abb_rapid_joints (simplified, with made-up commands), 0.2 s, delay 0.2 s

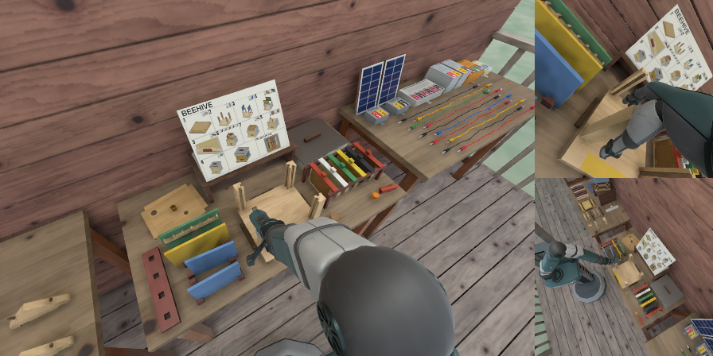R joints -89 39 115 -15 -11, 62 560 153, 11 8 -99, -13 99 6, 90, tips 16 -6 124, 22 99 126, 4 99 125. Torso joints 689. Base. Head 70 53. Camera -34 243 873, 21 57 -80, 94 -35 0
MoveAbsJ [-88.9,38.6,114.9,-14.6,-10.6], v10, fine, tool0;
g_MoveTo 89.8;
Set_thumb [15.6,-5.8,124.4];
Set_index [21.6,99.3,125.7];
Set_middle [4.4,98.7,125.0];
Set_torso [689.2];
Set_base [0.0,0.0,0.0];
Set_head [69.7,52.6];

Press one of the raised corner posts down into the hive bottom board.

MoveAbsJ [-88.5,43.7,117.8,-31.7,-0.7], v400, fine, tool0;
g_MoveTo 89.5;
Set_thumb [14.6,-5.7,124.4];
Set_index [20.8,99.0,125.7];
Set_middle [4.4,98.8,125.0];
